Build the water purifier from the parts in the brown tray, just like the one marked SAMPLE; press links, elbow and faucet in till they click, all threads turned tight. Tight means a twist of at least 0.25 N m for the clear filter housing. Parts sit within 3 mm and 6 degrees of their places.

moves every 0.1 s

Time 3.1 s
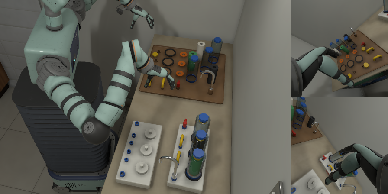C548 R511695441500600500600500500081t513490603i518589604m503590605e458687383 L494700548500600500400500500080t513510603i518411604m503410605e454667620

R499498500 L499499500
B500498495
B500494483
B499490467
B498485453
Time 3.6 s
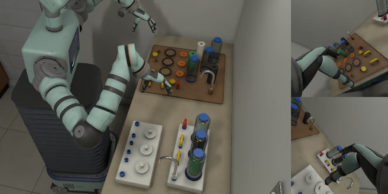C548 R507695430499600500600500493081t513490603i518589604m503590605e451687377 L497701538500600500400500507080t513510603i518411604m503410605e460668615

B498481442
B497479435
B497478434
B498479436
R498498502 L498498502 B498482443
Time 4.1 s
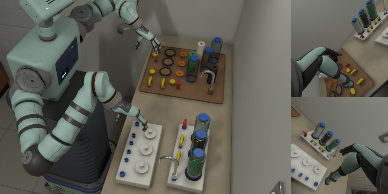C548 R483695392500600500595500469081t513490603i518589604m503590605e418687356 L500700500500600500405500531080t513510603i518411604m503410605e483667584

B498486455
B499490470
B499495486
hold
hold
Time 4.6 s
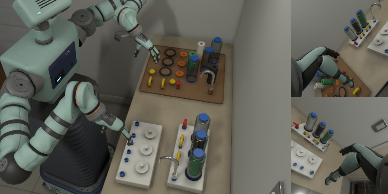C548 R474695383500600500592500462081t513490603i518589604m503590605e403687350 L499700488500600500408500538080t513510603i518411604m503410605e490667571

hold
hold
hold
hold
hold
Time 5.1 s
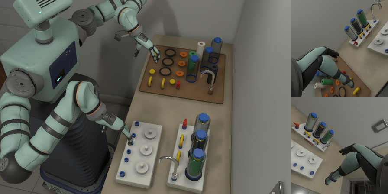C548 R474695383500600500592500462081t513490603i518589604m503590605e403687350 L499700489500600500408500538080t513510603i518411604m503410605e490667571

hold
R495498491 L502505509500497500500t500499500i500501500m500502500
R491498480 L506512517500494500500t500496501i500503501
R486499470e479511496 L510518525500492500500t500480504i500513503m500508501
R483499463e475513496 L513523532500489500500t500498501i500502501m500503500
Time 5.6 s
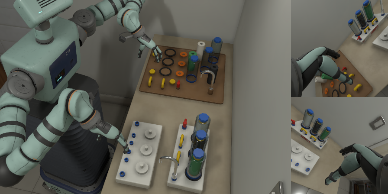C548 R470695372500600501592500462081t513490603i518589604m503590605e396690349 L503707497499600500404500529071t513500606i518419606m503415606e486669577

R482498460e474511497 L515527536500487499500m500501500
R483498460e476511498 L515529538500487499500
R483499460e481512500 L515529538500487500500
R483499462e483512500 L516528538501487500500
R486499468e490510501 L516528538501487500500
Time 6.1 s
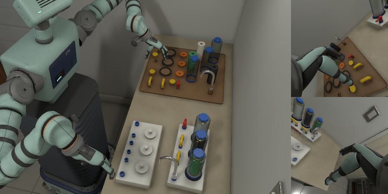C548 R461695351500600501592500462081t513490603i518589604m503590605e383696348 L512724518500600500400500504079t513506605i518415606m503415605e473670591

R490499476e494507501 L516529537500487500500
R494499487 L516528538500487499500
L516529538500486499500
L516529538500486500500
L516528538501487500500
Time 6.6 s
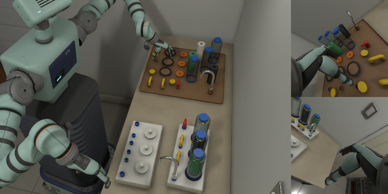C548 R459695346500600500592500462081t513490603i518589604m503590605e381698348 L522740538499600500402499479079t513507604i518415606m503415605e466669595

L516528538501487499500
L515528537500487499500
L515527536500487500500
L514526534500488500500
L510522524500491499500
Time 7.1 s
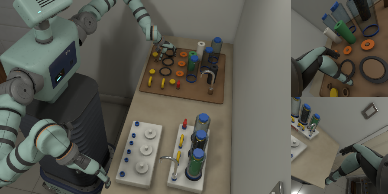C548 R459695346500600500592500462081t513490603i518589604m503590605e381698348 L530755556499600499409499458079t513507604i518415606m503415605e466673596

L506517515501495499500
L502509506
L500502501500499500500
hold
hold
L499498500
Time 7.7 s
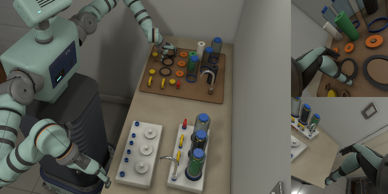C548 R459695346500600500592500462081t513490603i518589604m503590605e381698348 L531760560500600500411500453079t513507604i518415606m503415605e467677596

hold
R499497501 L499497500
R498497501 L498497500
hold
hold
hold
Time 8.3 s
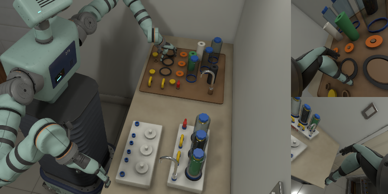C548 R459694346500600500592500462081t513490603i518589604m503590605e381697348 L531760560500600500411500454079t513507604i518415605m503415605e467676596

L499504500
L499511499
L500514499
L499512500
R499498500 L499507500
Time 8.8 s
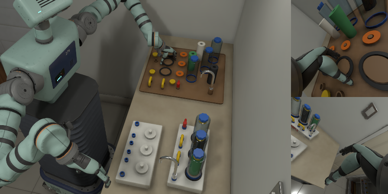C548 R459694346500600500592500462081t513490603i518589604m503590605e381697348 L531766560500600500411500454079t513507604i518415606m503415605e468680596

L499501501
hold
Lt500497500i500501500m500502500
Lt500495500i500503500m500504500
Li500503500m500504500
Lt500496500i500504500m500504500
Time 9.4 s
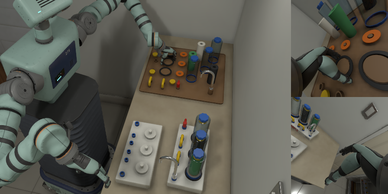C548 R459694346500600500592500462081t513490603i518589604m503590605e381697348 L531766560500600500411500454071t513502605i518418606m504418605e468681596

Lt500496500i500504500m500505500
Lt500496500m500505500
Lt500501500i500498500m500505500
Lt500496500i500501500m500500499
L499497500i500501500m500499500
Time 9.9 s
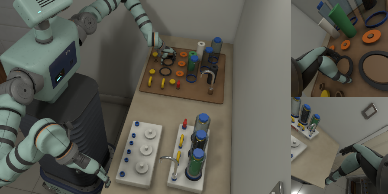C548 R459694346500600500592500462081t513490603i518589604m503590605e381697348 L531766560500600500411500454067t513501604i518420606m503422605e468681596

L499489499
L498479496i500502500m500502500
L495470485500502500500m500504500
L493466472500504500500
L492469463500504500500
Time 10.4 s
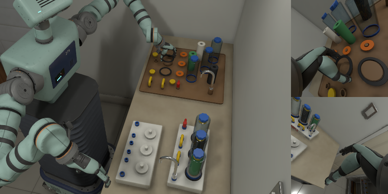C548 R459694346500600500592500462081t513490603i518589604m503590605e381697348 L530756555500600500411500455066t513499604i518420605m503421605e467676596

L491474457500505500500
L490480454500506500500
L489486452499506500500e522515485
L489492451499505500500e527519479
L489495450500505500500
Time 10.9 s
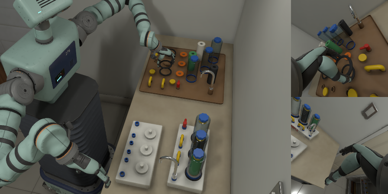C548 R459694346500600500592500462081t513490603i518589604m503590605e381697348 L524745528500600500406500465066t513500604i518421605m503421605e478682588

L489498449500506500500
L489498449500506500500
L488499450500506500500
L488499450499506500500
L489499450499506500500
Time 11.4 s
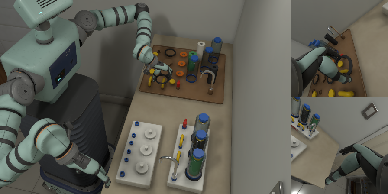C548 R459694346500600500592500462081t513490603i518589604m503590605e381697348 L519745499500600500403500476066t513500604i518421605m503421605e493694568

L489498451500506500500
L489498451500506500500
L488498450499506500500
L488499450499506500500
L489499451499506500500
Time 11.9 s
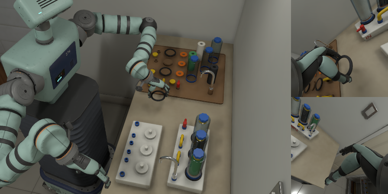C548 R459694346500600500592500462081t513490603i518589604m503590605e381697348 L513745471500600500401500487066t513500604i518421605m503421605e501697542

L489498451499506500500
L489498451499506500500e497508454
L489498452499506500500e494509455
L489498452499506500500e491507456
L489500453499506500500e489507457
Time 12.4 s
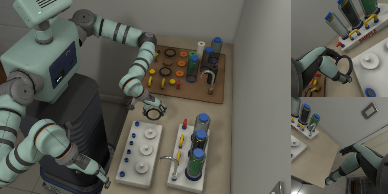C548 R459694346500600500592500462081t513490603i518589604m503590605e381697348 L507745443500600501400500498066t513500604i518421605m503421605e499700516

L490502457499506499500
L493509471
L497513485499502500500
L499510496
hold
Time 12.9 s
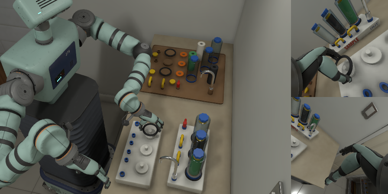C548 R459695346500600500592500462081t513490603i518589604m503590605e381697348 L504750428500600501400500504066t513500604i518421605m503421605e494704503

hold
hold
hold
Lt499496501m500501500
L500498502
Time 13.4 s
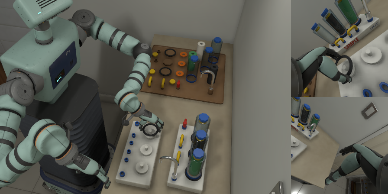C548 R459694346500600500592500462081t513490603i518589604m503590605e381697348 L504750428500600500400500504066t513500604i518421605m503421605e495704504

hold
hold
L499499502
hold
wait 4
L499501501501500500500
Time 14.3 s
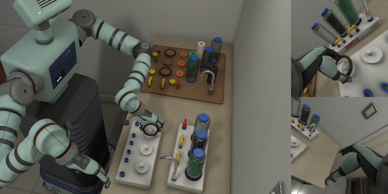C548 R459694346500600500592500462081t513490603i518589604m503590605e381697348 L504750429500600500400500504066t512500605i518421605m503421605e495704504

L498503502502500501500
L499504502
L499504501
L499504501
L499504502
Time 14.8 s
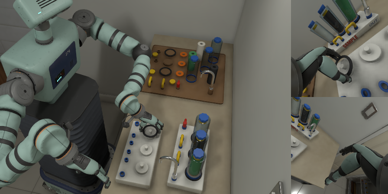C548 R459694346500600500592500462081t513490603i518589604m503590605e381697348 L504753429499600502400499504066t512500605i518421605m503421605e494706503

L500504502t501496500m500502500
L500504501
L499504501
L499504501
L499504501
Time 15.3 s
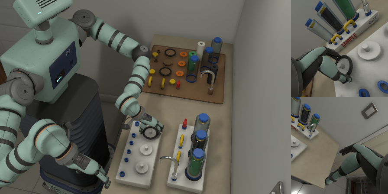C548 R459694346500600500592500462081t513490603i518589604m503590605e381697348 L504756429499600502400499504066t513499604i518420605m503421605e493707503

L499504502
L499502502
hold
hold
L499501501
L499503501t500497500
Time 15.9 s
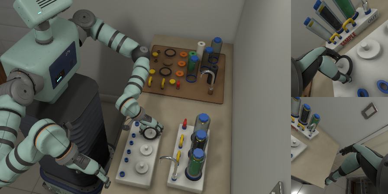C548 R459694346500600500592500462081t513490603i518589604m503590605e381697348 L504758429499600502400499504066t513499604i518420605m503421605e493709503

L499502501t500499500i500501500m500501500
Lt500501500i500499500m500499500
Lt500501500i500498500m500498500
Lt500502500i500498500m500497500
Lt500503500i500497500m500497500
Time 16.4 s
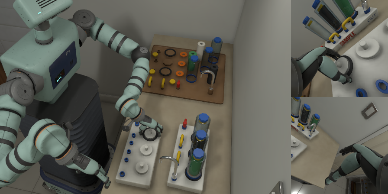C548 R459694346500600500592500462081t513490603i518589604m503590605e381697348 L503759429499600502400499504069t513501604i518419605m503419605e493709503

Lt500503500m500496500
hold
hold
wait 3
L500496502t500503500i500498500m500498500
L500488502
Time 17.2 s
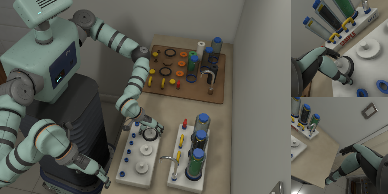C548 R459694346500600500592500462081t513490603i518589604m503590605e381697348 L504758429499600502400499504078t513506604i518415605m503415605e493709503

L500481506500501500500m500499500
L503485522500506500500
L507493540500510500500
L509498550500513500500
L510499552499514500500
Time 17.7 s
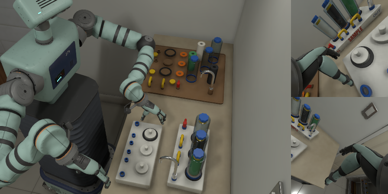C548 R459694346500600500592500462081t513490603i518589604m503590605e381697348 L507753446500600501402500521080t513507604i518414605m503414605e499707521

L510499552500514500500
L509499552500513500500
L509499551500513501500
L509499551501514501500
L510499551500514500500
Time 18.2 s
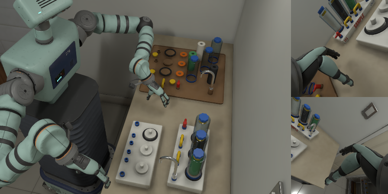C548 R459694346500600500592500462081t513490603i518589604m503590605e381697348 L513753474500600501411500546080t513507604i518414605m503414605e496704556

L510499551500513500500
L509499552500513500500
L510499551500513500500
L509499550500514501500
L509499550500514501500
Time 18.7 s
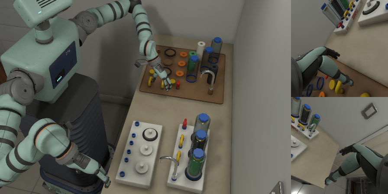C548 R459694346500600500592500462081t513490603i518589604m503590605e381697348 L518754502500600501426499567080t513507604i518414605m503414605e482690584

L509499550500514501500
L509499551500514501500
L509499551499514500500
L510499550499514500500
L510501548500513500500
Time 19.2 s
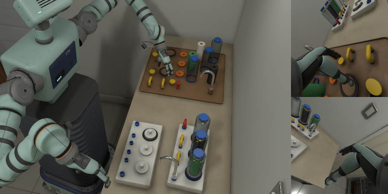C548 R459694346500600500592500462081t513490603i518589604m503590605e381697348 L524754530499600500445500584080t513507604i518414605m503414605e468674595

L508505543500512499500
L504512526500508499500
L501516509
L500511502
L499503500
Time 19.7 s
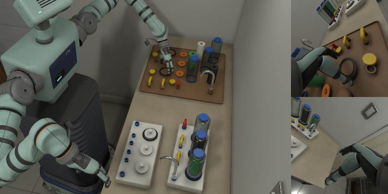C548 R459694346500600500592500462081t513490603i518589604m503590605e381697348 L526760540500600500453500588080t513507604i518414605m503414605e467676596

hold
hold
hold
hold
L499499499
hold
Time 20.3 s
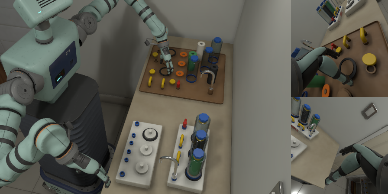C548 R459694346500600500592500462081t513490603i518589604m503590605e381697348 L526760540500600500453500588080t513507604i518414605m503414605e467676596

hold
L499498500
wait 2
L499504500
L499510500
L499513500
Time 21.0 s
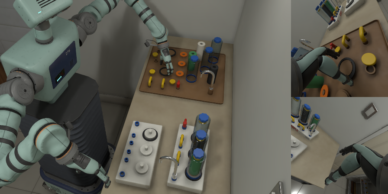C548 R459694346500600500592500462081t513490603i518589604m503590605e381697348 L526762539500600500453500588080t513507604i518414605m503414605e468678596

L499512500
L499507500
hold
hold
Lt500496500i500503500m500503500
Lt500494500i500505500m500505500
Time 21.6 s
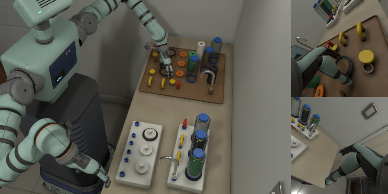C548 R459694346500600500592500462081t513490603i518589604m503590605e381697348 L526766539500600500453500588080t513507604i518414605m503414605e468680596

Li500505500m500505500
Lt500495500i500504500m500505500
Lt500495500i500505500m500505500
Lt500494500m500505500
Lt500497500i500501500m500501500
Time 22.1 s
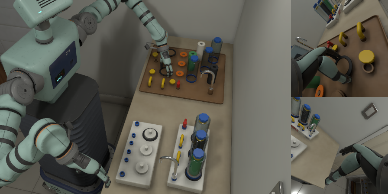C548 R459694346500600500592500462081t513490603i518589604m503590605e381697348 L526766539500600500453500588066t513500604i518422605m503422605e468680596

Lt500495501
L499497500
L499488500
L498478496t500496500i500502500
L495471484
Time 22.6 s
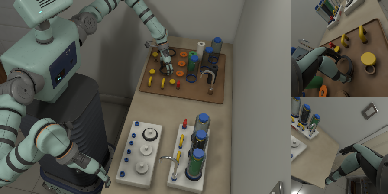C548 R459694346500600500592500462081t513490603i518589604m503590605e381697348 L526762538500600500453500588066t513499605i518421605m503421605e467677596

L493467473
L492469463
L491473457e512497491
L490480453
L489485451
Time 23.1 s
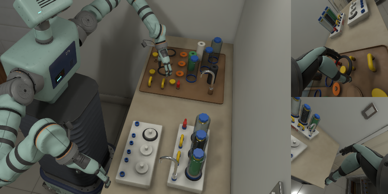C548 R459694346500600500592500462081t513490603i518589604m503590605e381697348 L522747518500600501453500588066t513499604i518421605m503421605e472674592

L489491451
L488496450
L488498450
L489498450
L489498450
